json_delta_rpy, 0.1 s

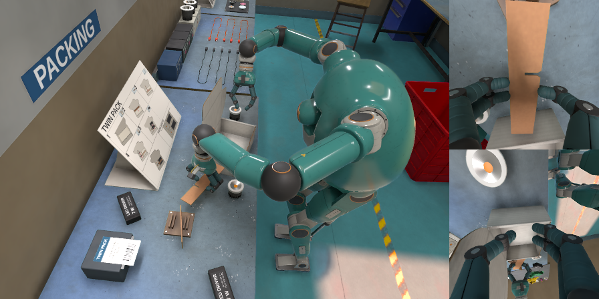R 403 -131 136, -1 44 -90, -98 17 10, 26, tips 0 -22 145, 12 21 147, -12 21 147. L 515 252 58, 1 0 -100, 88 -47 1, 40, tips 0 29 129, 12 -28 131, -12 -28 130. Base. Camera 418 916 901, 3 -71 -70, -99 -10 5

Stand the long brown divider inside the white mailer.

{"right": {"position": {"x": -3.0, "y": 7.2, "z": 2.2}, "rotation": {"roll": 1.1, "pitch": 1.0, "yaw": -2.0}, "grip": 0.21}, "left": {"position": {"x": -1.0, "y": 1.4, "z": 9.9}, "grip": 0.20}}
